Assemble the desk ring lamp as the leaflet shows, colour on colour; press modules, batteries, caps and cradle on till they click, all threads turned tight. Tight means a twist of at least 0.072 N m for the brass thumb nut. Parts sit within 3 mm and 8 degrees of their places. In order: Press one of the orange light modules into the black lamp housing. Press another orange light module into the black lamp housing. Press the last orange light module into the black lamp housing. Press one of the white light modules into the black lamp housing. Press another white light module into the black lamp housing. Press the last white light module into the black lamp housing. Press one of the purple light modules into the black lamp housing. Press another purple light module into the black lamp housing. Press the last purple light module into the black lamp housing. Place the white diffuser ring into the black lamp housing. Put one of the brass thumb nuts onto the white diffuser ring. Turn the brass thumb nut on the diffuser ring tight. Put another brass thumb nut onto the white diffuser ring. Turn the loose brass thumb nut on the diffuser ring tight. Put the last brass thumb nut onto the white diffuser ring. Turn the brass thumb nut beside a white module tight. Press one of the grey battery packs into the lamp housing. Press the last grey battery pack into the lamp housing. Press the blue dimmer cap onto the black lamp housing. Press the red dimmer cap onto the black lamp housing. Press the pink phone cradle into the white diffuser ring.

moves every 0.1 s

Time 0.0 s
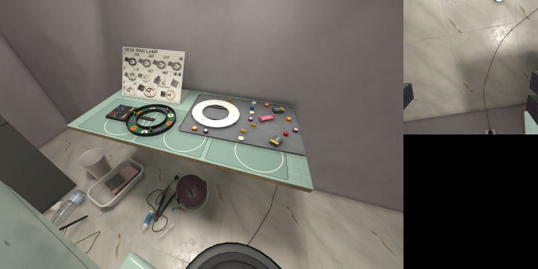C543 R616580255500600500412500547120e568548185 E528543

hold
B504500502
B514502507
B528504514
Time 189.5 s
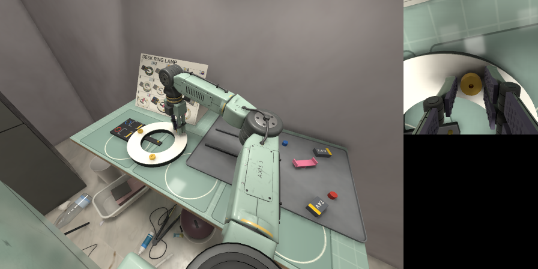C543 R473619387499600499580500440031e540572329 E528543

hold
hold
hold
hold
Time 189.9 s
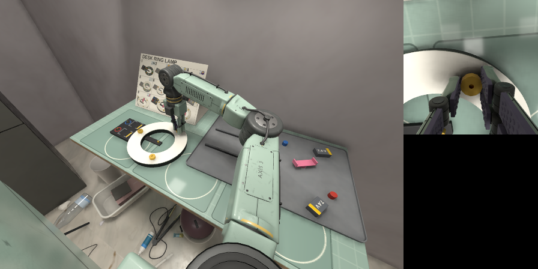C543 R473619387500600499583500444023e540572329 E528543

hold
hold
R500500500499513500500e499496500
R500500500499537500500
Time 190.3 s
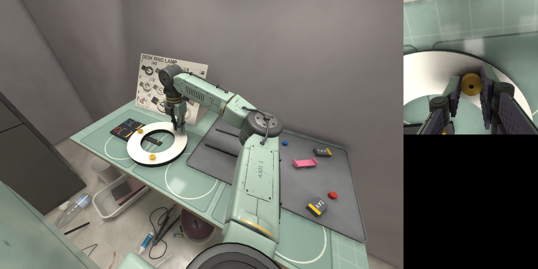C543 R473619387499600499579500438022e540572329 E528543

R500500500499554499500e500496499
R500500500499559499500
R500500499499559499500e499495500
R500500499499561499500
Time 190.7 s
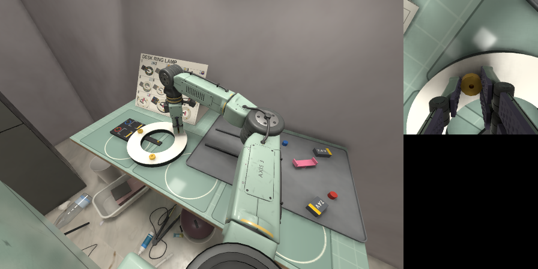C543 R473619387499600499506499400022e541570328 E528543

R500500499499559499500e499496500
R500500499499558499500
R500500499499559500500e501496499
R500500499499560500500
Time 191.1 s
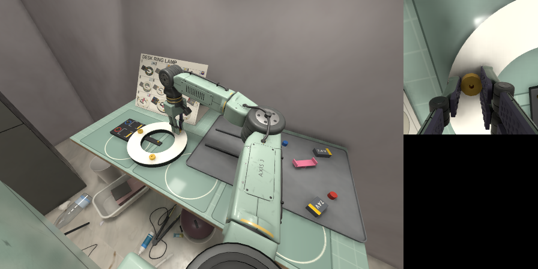C543 R473620387500600499426499433022e541569328 E528543

R499500499499560500500e499496500
R499500499499560500500e500495499
R499500500499560500500
R499500500499560499500e499494499
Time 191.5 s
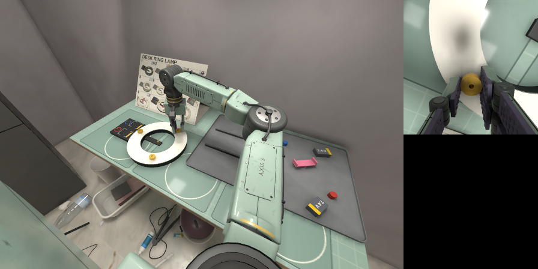C543 R473619387499600499401499516022e541567328 E528543

R499500500499559499500
R499500500499561499500e498491499
R499500500500561499500
R499500500500560499500e499493499
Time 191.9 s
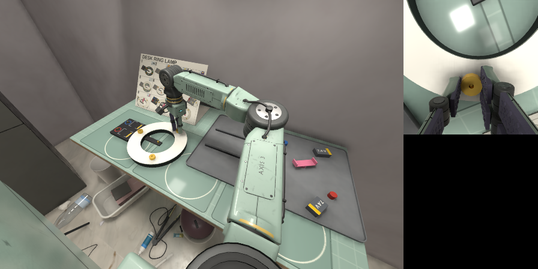C543 R473620387499600499451500587022e541564327 E528543

R499500500499559499500
R499500500499559500500e498492499
R499500500499546500500
R500500500500522500500
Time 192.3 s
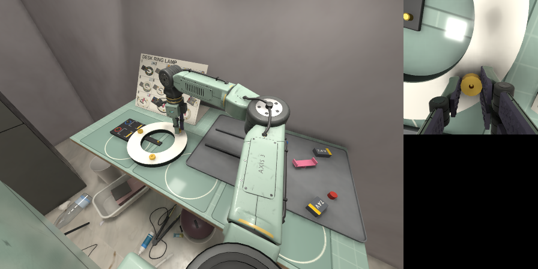C543 R473620387499600499529501596022e540561327 E528543

hold
hold
R500500500500500500510
R500500500500500500509
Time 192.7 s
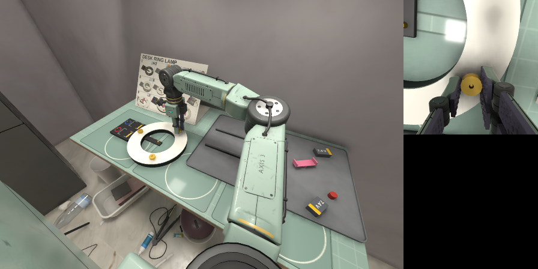C543 R473620387499600499534501594022e540561327 E528543

hold
hold
R500500500500496500500
R500500500500475500500
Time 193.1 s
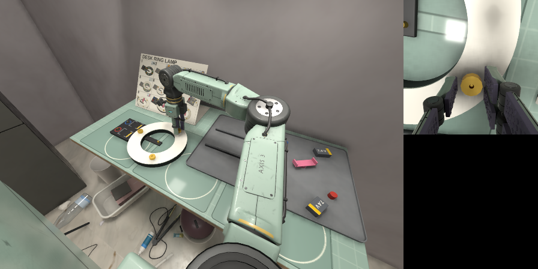C543 R473620387499600499532501595031e540561327 E528543

R500500500500453500500e500505501
R500500500500443500500
R500500500500441501500e501507501
R500500500500441501500
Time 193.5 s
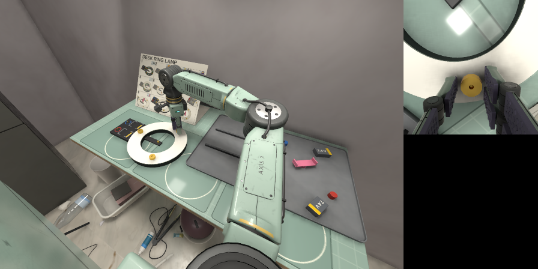C543 R473620387499600499456501590031e540564327 E528543

R501500500500441500500e501505500
R500500500501440500500
R500500501501440501500e500504501
R500500501500440501500
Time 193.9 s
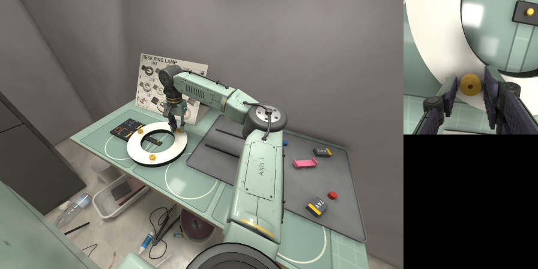C543 R473619387499600499403499523031e541567328 E528543

R500500500500441500500e499504501
R500500500500440500500
R500500500501440501500e500503501
R500501500500440501500
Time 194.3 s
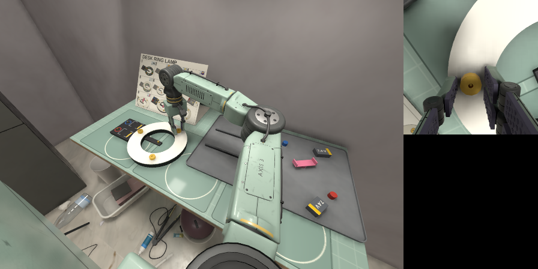C543 R473620387499600499421499438031e541569328 E528543

R500500500500441500500e498502501
R499500500501441500500
R500500500501441501500e501502500
R500500500500442501500
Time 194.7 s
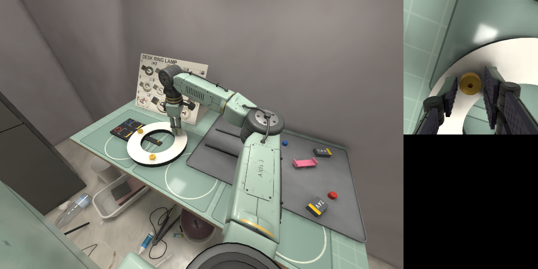C543 R473620387499600499498499400031e540570328 E528543

R500500501500441501500
R499500500500440501500e500503500
R500500500501442500500
R500500500501440500500e500502500
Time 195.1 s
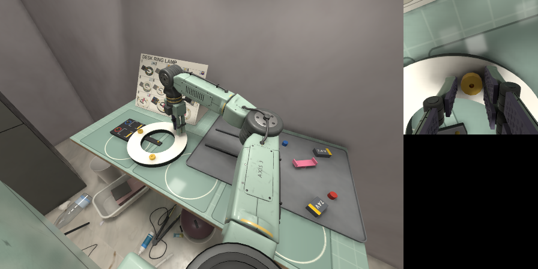C543 R473619387499600499576500435031e540572329 E528543

R500501499500445501481
R500500500500466501500
R500499500500488500500
R500500500
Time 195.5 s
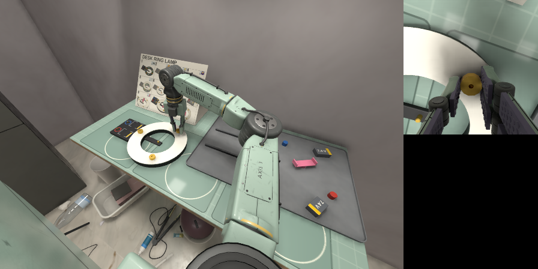C543 R473620387499600499599500483023e540573329 E528543

R500500500500500500500
hold
R500500500500504500500e501496499
R500500500500525500500e501495499
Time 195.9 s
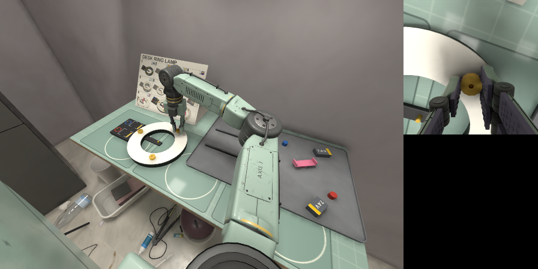C543 R473620387499600499598500481022e540572329 E528543

R500500500500547499500
R500500500500557499500e500498500
R500500500500560499500
R500500500499559499500e500495499
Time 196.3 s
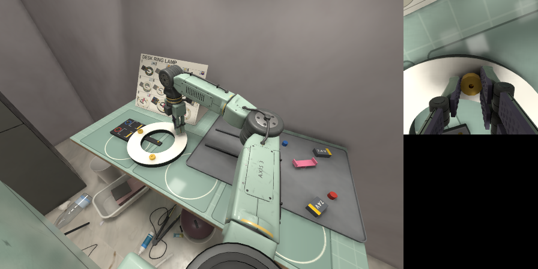C543 R473620387499600499556500417022e540572329 E528543

R500500500499559499500
R500500500499560499500
R500500500499559500500e499495500
R500500500499559500500
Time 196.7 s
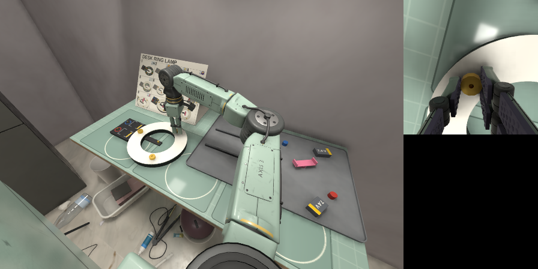C543 R473619387500600499470499404022e540570328 E528543

R500500499499558500500
R500500499499560500500e500496500
R500500499499559500500
R500500499499560500500e499494500
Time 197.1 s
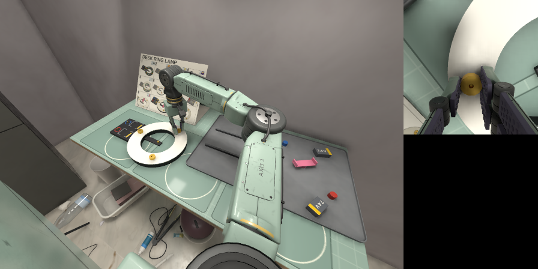C543 R473620387499600500408499462022e541568328 E528543

R500500499499559499500
R500500499499559499500e498494500
R500500499499560499500
R499500499499560499500e499494499
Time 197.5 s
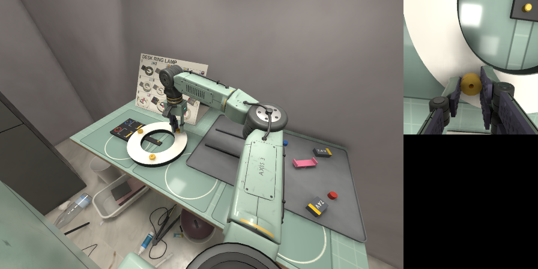C543 R473620387499600499412500548022e541566328 E528543

R499500499499559499500
R499500499499559499500e498492499
R499500499499559499500
R499500500499559499500e498493499
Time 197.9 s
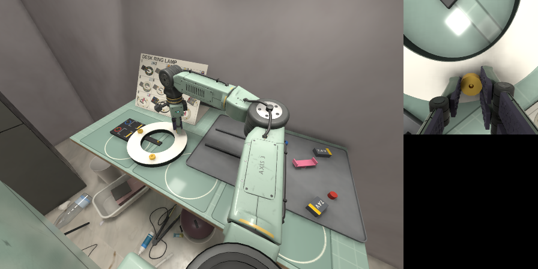C543 R473620387499600500481500598022e541563327 E528543

R499500500499555500500
R499500500499534500500
R499500500499513500500
hold
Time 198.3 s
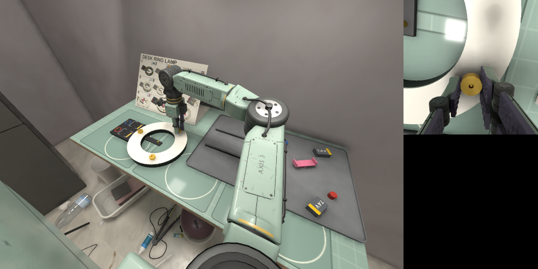C543 R473620387500600499533501594022e540562327 E528543

hold
R499500500500506500500e499495499
R499500500500511500500
R499500500500508500500
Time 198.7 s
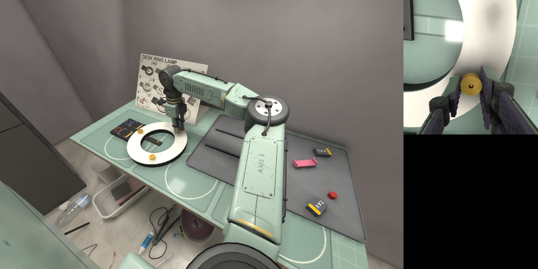C543 R473620387500600499541501591022e540561327 E528543

hold
hold
R500500500500501500511
hold
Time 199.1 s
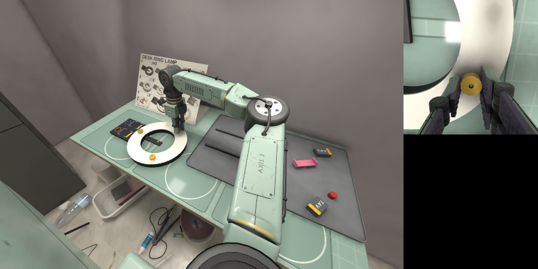C543 R473620387500600499544501590022e540561327 E528543

hold
hold
R500499500
R500490500
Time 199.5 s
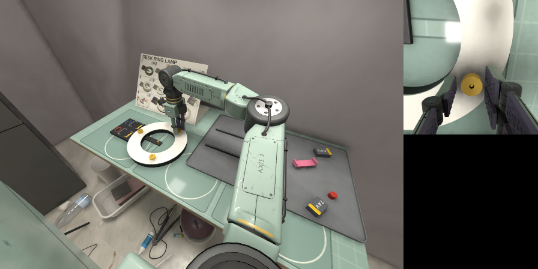C543 R473620387500600499544501590033e540561327 E528543

R499480499
R496472494
R493471488
R492478485e500485495
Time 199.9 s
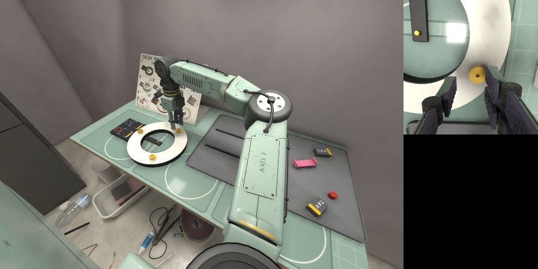C543 R471609384500600499544501590033e539556326 E528543

R493487486e501486495
R496495491e500491497
hold
R500500500
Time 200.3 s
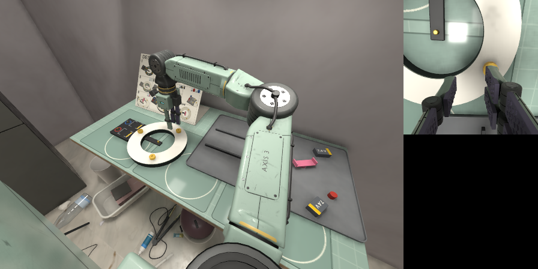C543 R469606380500600499544501590033e540552324 E528543

hold
hold
hold
B500502502
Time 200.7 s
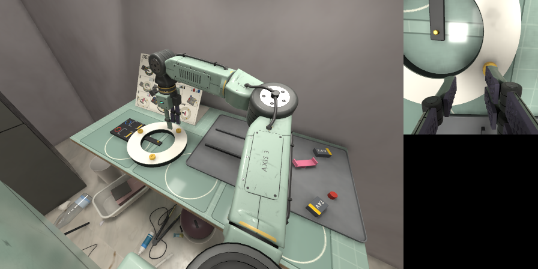C543 R469605380500600499544501590033e539552324 E528543

B502510507
B504520514
R498502501 B505528521
B506531524
